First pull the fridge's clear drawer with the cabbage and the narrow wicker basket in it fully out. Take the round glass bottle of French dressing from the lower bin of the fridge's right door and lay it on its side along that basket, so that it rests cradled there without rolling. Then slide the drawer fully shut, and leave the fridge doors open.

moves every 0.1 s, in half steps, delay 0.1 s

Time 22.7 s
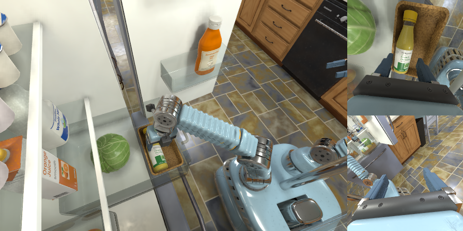C557 R704649420409541510522525594094e741633336 L486657319480598497591519536056e568632303

L529434478496500524482
L545426482495500522500
L557424487495502522476
L567430489493502522500e538498457
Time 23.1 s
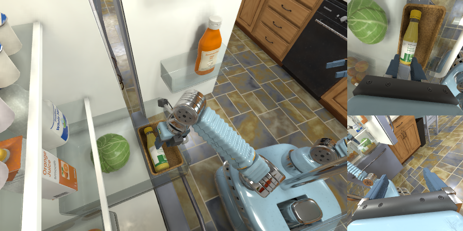C557 R704649420409541510522525594094e741633336 L493644315464593496587535535025e569634285

L578444488492502525482e556496454
L584464490492502525500e575496447
L587492492492502525500e592500439
L579524492491502523500e604506438
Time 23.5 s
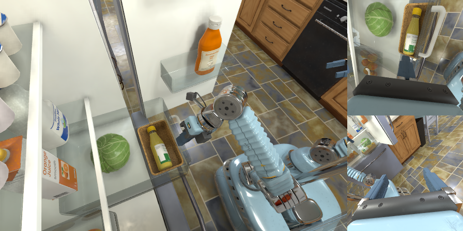C557 R704648420409541510522525594094e741633336 L508634313448585492579552532000e580634275

L563554488493502522500e600516439
L537572482494502518500
L513572480497502513500
L498556484498502507500
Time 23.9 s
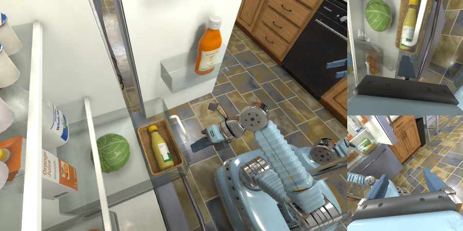C557 R704649420409541510522525594094e741633336 L519645310435575489570566528000e599638262

L493536489
hold
hold
hold
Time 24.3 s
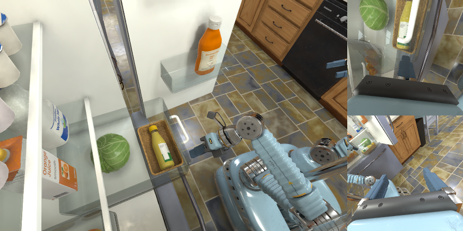C557 R704649420409541510522525594094e741633336 L518652308433573488569567527000e603640258

hold
hold
hold
L498500501
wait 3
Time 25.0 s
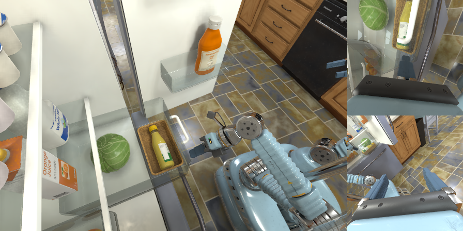C557 R704649420409541510522525594094e741633336 L518652308433574488569567527000e602640258

L493498496
L484498494
L479498491501500502500
L477498490
L467498486501502502500
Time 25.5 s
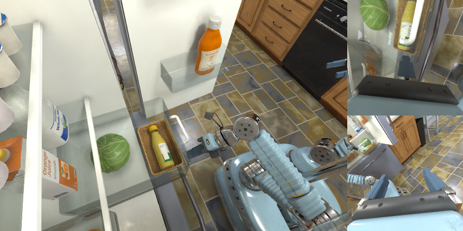C557 R704649420409541510522525594094e741633336 L516652308433573489569567527000e602640258

L453498479502502501500
L440498474503502503500e477502500
L428498471501502504500e471502501
L419498467501502504500e468500504
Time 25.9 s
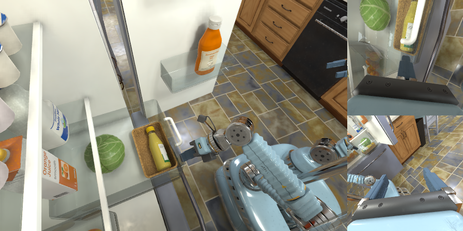C557 R704649420409541510522525594094e741633336 L508652304432573491569567528000e599640258

L415498466501502504500e467498507
L414498464502504506500e465498507
L414498464502504506500e463500510
L417498466e460500513
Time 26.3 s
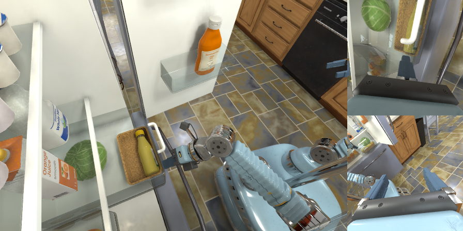C557 R704649420409541510522525594094e741633336 L491652298431572493568568527000e592640259

L417498466501502504500
L415498466502502506500
L415498466502504506500
L417498466501504504500
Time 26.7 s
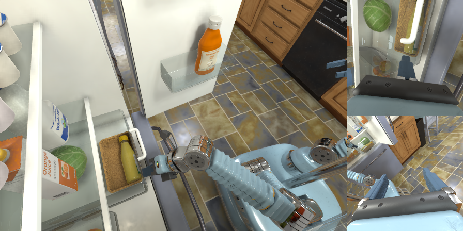C557 R704649420409541510522525594094e741633336 L475652291429570495567570527000e583640262

L417498466501502504500e443512519
L422498469502502506500
L428498471
L440498476501502504500
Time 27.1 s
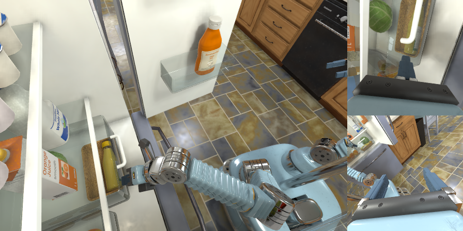C557 R704649420409541510522525594094e741633336 L458652284427568498566571526000e572642266

L449498480
L463498485
L473498491501500502500
L480498493
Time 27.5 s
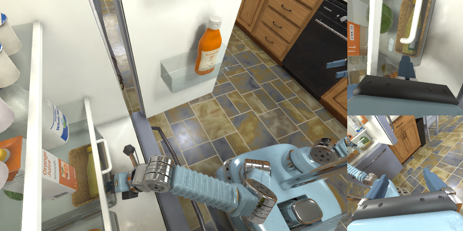C557 R704648420409541510522525594094e741633336 L448652280426568499565571526000e563645270

L484498494501502502500
L488498495
L491498496
hold
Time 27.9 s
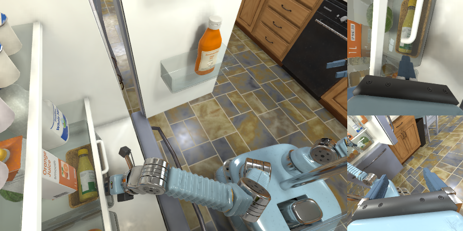C557 R704649420409541510522525594094e741633336 L445652279426568500565571526000e560646271

hold
L513490501501500502518
L534480505501500502540
L563462511501500504540e557478479
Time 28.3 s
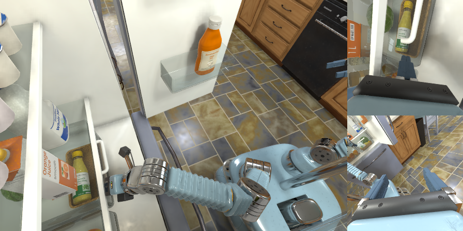C557 R704649420409541510522525594094e741633336 L446652280427568500566570526006e561646271

L584456513502500499540
L593460517501502498540
L591462518501502498540
L574470514501500498529
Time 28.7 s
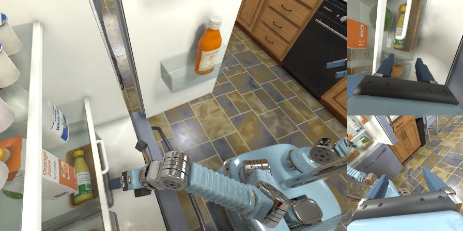C557 R704648420409541510522525594094e741633336 L461645282427568500566571527065e573641267

L552478511
L527490508
L511496503499500498500
hold
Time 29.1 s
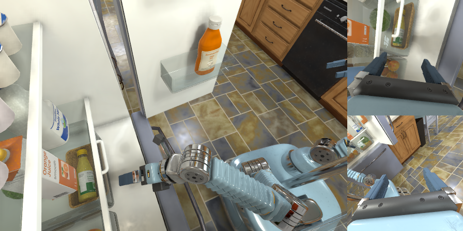C557 R704649420409541510522525594094e741633336 L472640285427568501566570527094e581640264

L502496499
hold
hold
hold
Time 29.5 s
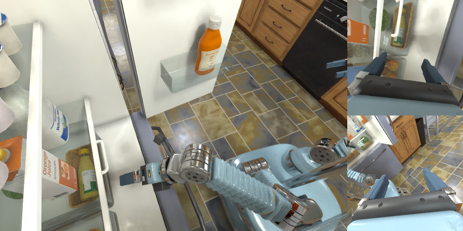C557 R704648420409541510522525594094e741633336 L472640285428569501567570527094e581640265

hold
hold
hold
hold
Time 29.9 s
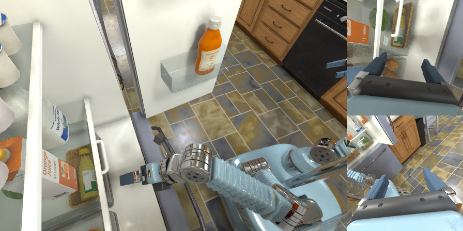C557 R704649420409541510522525594094e741633336 L472640285428569501567570527094e581640265

hold
hold
hold
hold
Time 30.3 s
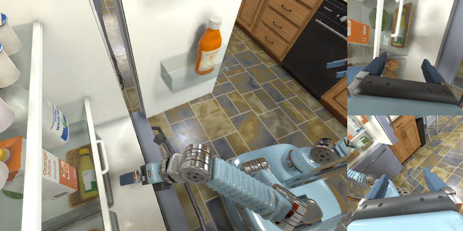C557 R704648420409541510522525594094e741633336 L472640285428569501567570527094e581640265

done
